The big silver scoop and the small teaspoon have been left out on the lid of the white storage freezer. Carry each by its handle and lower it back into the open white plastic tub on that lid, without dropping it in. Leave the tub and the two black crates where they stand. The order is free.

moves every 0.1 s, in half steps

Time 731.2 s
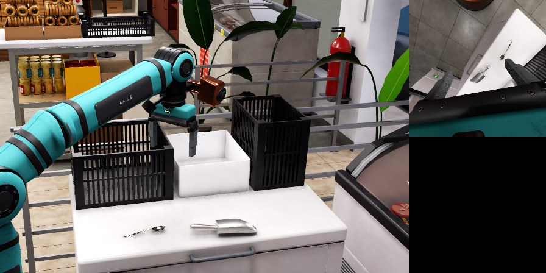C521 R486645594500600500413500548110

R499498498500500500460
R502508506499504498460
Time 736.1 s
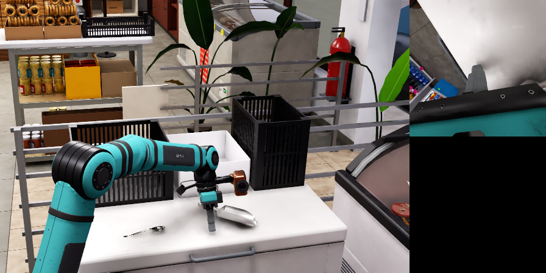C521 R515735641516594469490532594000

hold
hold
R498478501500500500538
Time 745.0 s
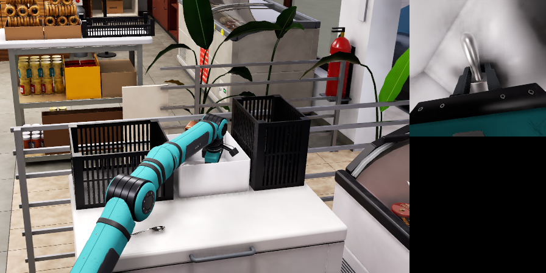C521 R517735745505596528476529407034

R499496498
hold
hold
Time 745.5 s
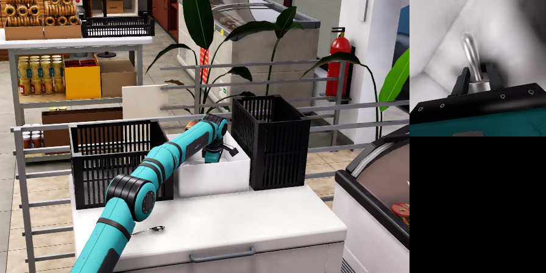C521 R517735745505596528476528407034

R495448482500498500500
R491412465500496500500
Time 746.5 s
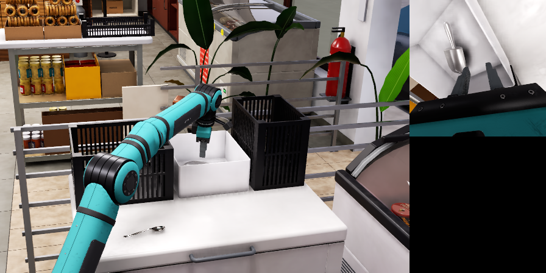C521 R504699714495597522492521403034

R427466371488476508500
R424480370488476508500
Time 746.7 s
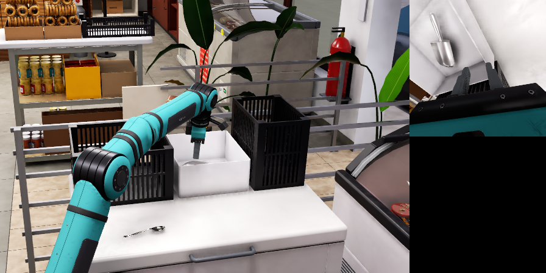C521 R498696703492598518498518402034

R422492372488476508500
R422504372488474508500
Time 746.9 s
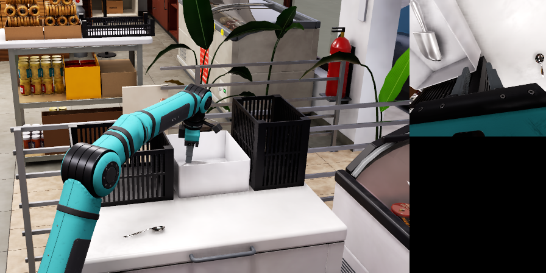C521 R491696692489598515505516401034

R424512370486474507500
R424522370487476506500
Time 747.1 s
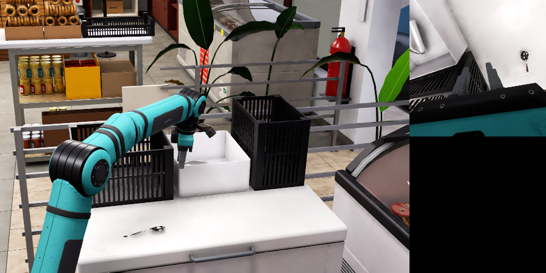C521 R485697682486598510512512402034

R425530372486476504500
R426536374486476504500
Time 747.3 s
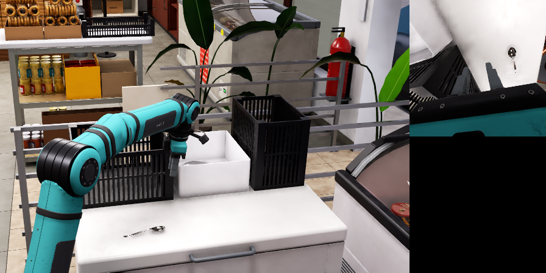C521 R479700671485599506519509402034

R427542375486476504500
R429550379489478505500
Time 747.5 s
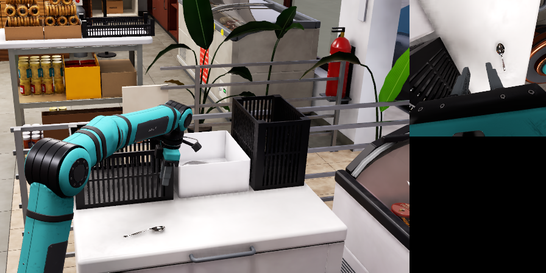C521 R473704661483599501526506404034

R431558380489480505500
R433568388489482502500
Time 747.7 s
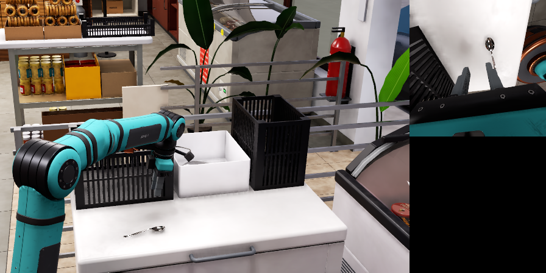C521 R467709650482598498531504405034

R439576401489484502500
R454578427494488502500
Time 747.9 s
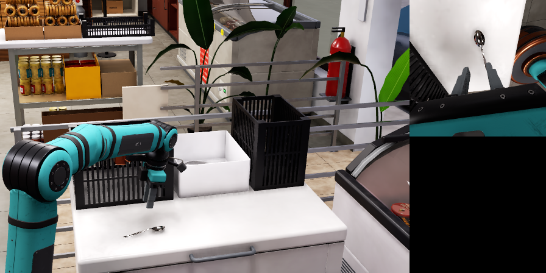C521 R462716642482598494536501407034

R470570451
R486548476498496501500
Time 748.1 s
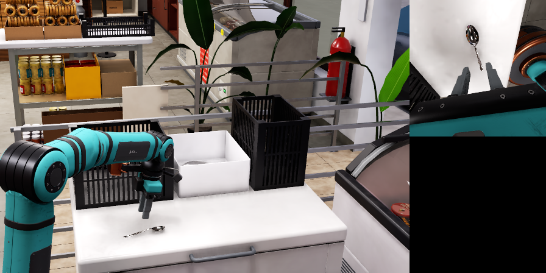C521 R459722639482598493537501407034

R492522488
hold
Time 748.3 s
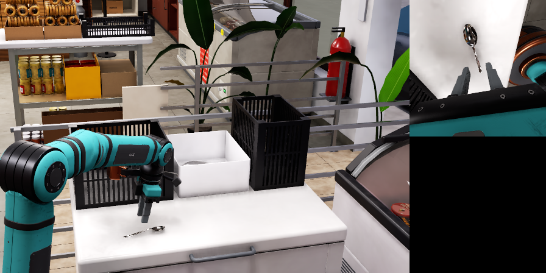C521 R459724638482598493538500408034

hold
hold
R499512498
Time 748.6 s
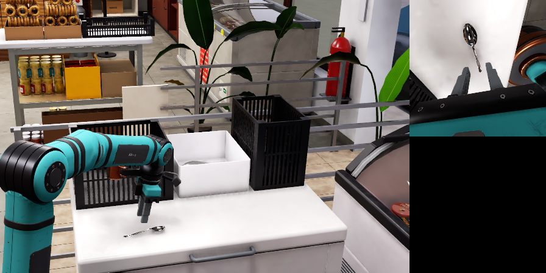C521 R459724638482598493538500408034

R496530498
R493548497
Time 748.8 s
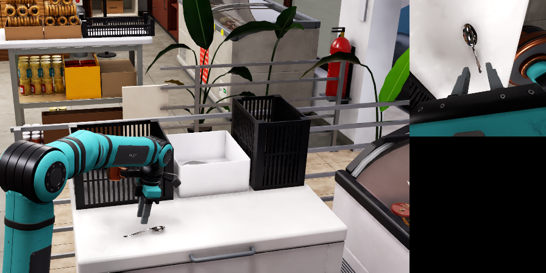C521 R459726638482598493538500408034

R493556497
R493552497
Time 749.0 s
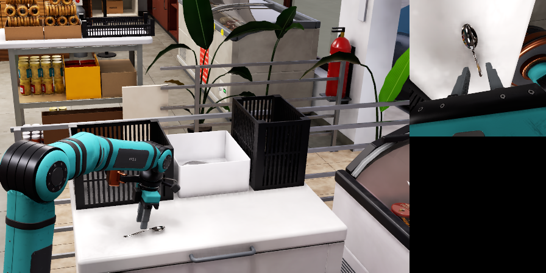C521 R458730638481598493538500408034

R496542498
R496528498
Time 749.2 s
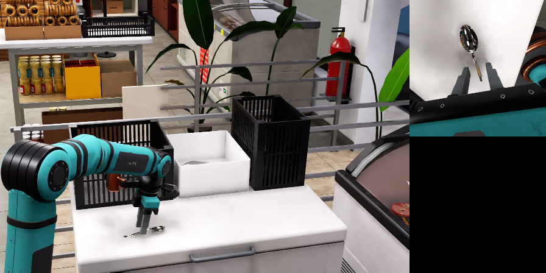C521 R458735638481598493538500408034

R499514498
R499506498
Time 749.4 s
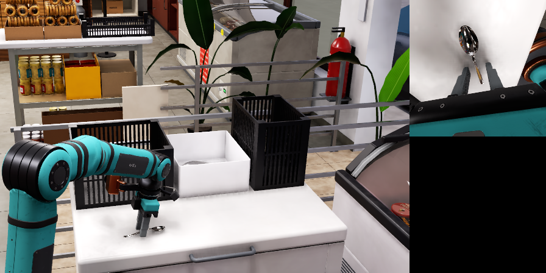C521 R458737638482598493538500408034

hold
hold
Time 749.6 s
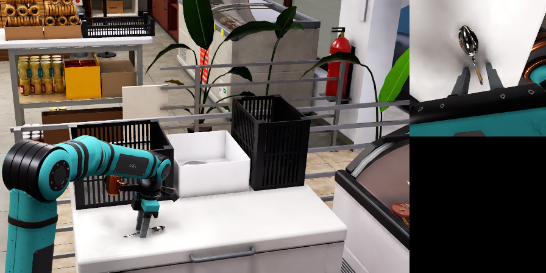C521 R458737638482598493538500408034

R499498498500500500472
hold
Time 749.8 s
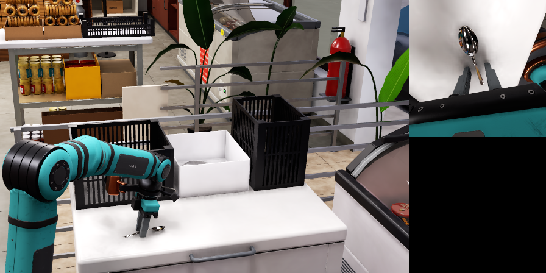C521 R458737638482598493538500408019

hold
hold
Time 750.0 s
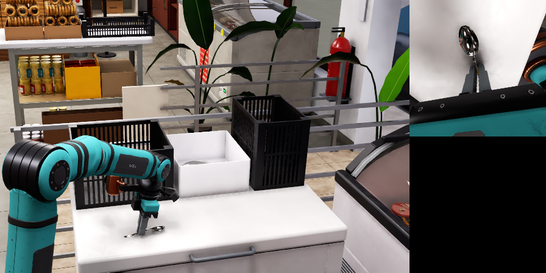C521 R457737638482598493538500408006

hold
R501498497500500500497
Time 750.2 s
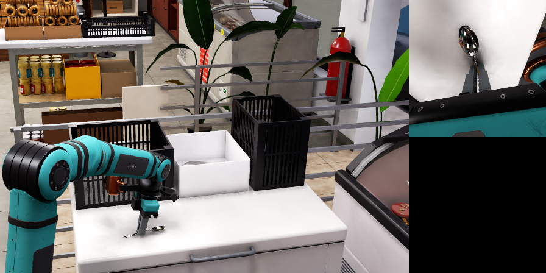C521 R457737638482598493538500408006

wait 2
R499498498500500500505
R499496498
R501482502
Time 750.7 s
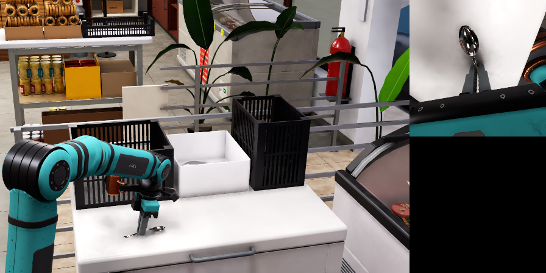C521 R457737638482598492538500408006

R506462508
R519438526
